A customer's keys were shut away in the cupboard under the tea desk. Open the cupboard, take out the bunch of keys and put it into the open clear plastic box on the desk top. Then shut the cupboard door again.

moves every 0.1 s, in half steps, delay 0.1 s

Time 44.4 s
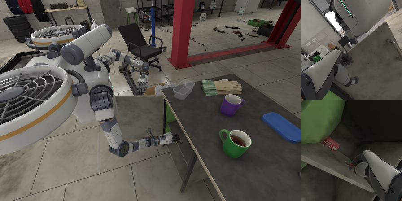C542 R537722385573567510566426509000t516552623i515569625m506546563r490543556l478541551e451664340 L473664456493587451513550586050t515486624i521421625m504421625r488420622l473418609e424612514

R500496500
hold
hold
R493496497498498502500
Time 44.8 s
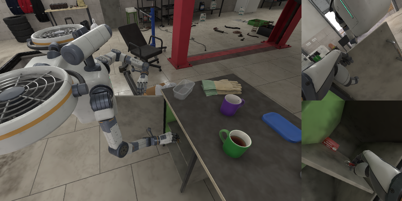C542 R537721385574567511566426509000t517553622i515569625m506546563r490543556l478541551e450664339 L473664456493587451513550586050t515486624i521421625m504421625r488420622l473418609e424612514

R487492496497494507500
R478484490495488515500
R469476488492482520500t501515494i503482495
R463472487492478522500
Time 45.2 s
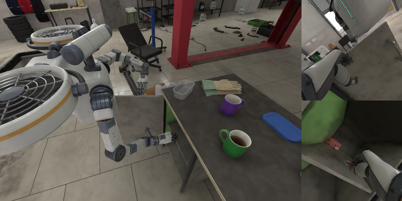C542 R532718383565575513572433518000t517553623i515569625m506546563r490543556l478541551e446660330 L473664456493587451513550586050t515486624i521421625m504421625r488420622l473418609e424612514

R461472488493478524500
R461470488491478524500
R461468489490478522500t500516492
R464470491492478522500
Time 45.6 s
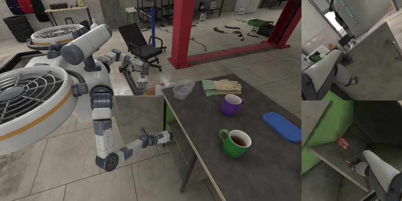C542 R524713381551585517578447533000t517552623i516569625m506546563r490543556l478541551e442654320 L473664456493587451513550586050t515486624i521421625m504421625r488420622l473418609e424612514

R461472489491478524500
R463474489491480524500
R465478489492480522500
R474484491493486518500
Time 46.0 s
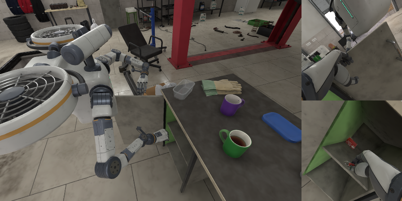C542 R515707379532593518579463549000t517553623i516569625m506545563r490543556l478541551e450641307 L473664456493587451513550586050t515486624i521421625m504421625r488420622l473418609e424612514

R484488493496492511500
R493494495499496506500
hold
hold
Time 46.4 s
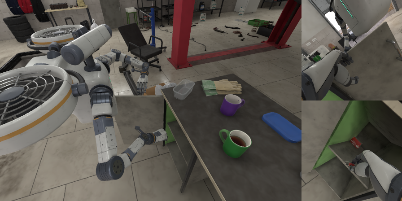C542 R512705378524595517579470554000t517553623i516569625m506545563r490543556l478541551e455633302 L473664456493587451513550586050t515486624i521421625m504421625r488420622l473418609e424612514

hold
R500494500 L500494500
R500484500e500484500 L500484500e500484500
R500474500e500472502 L500474500e500472500
R500464500e498464502 L500466500e502462500
